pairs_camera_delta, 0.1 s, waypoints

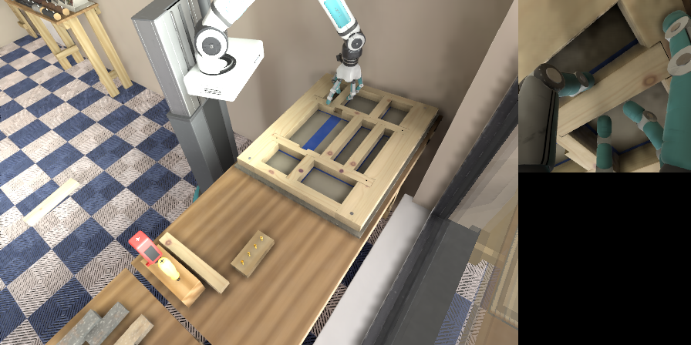R 383 -353 1328, 10 61 78, 77 45 -45, 45, tips 0 -32 147, 90 -31 144, 18 24 145, -18 24 146, -93 -30 143. Base. Camera 900, -11 -63 -77

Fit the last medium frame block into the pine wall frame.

position x=-2 y=+2 z=+1 rotation rx=-0.8 ry=+0.2 rz=+0.1 grip=+1 thumb thumb_x=+0 thumb_y=-1 thumb_z=+0 index index_x=+0 index_y=+2 index_z=+0 middle middle_x=+0 middle_y=+0 middle_z=+1 ring ring_x=+0 ring_y=+0 ring_z=+0 little little_x=+7 little_y=+2 little_z=+4 | base forward=+0 left=+0 turn_left=+0.0
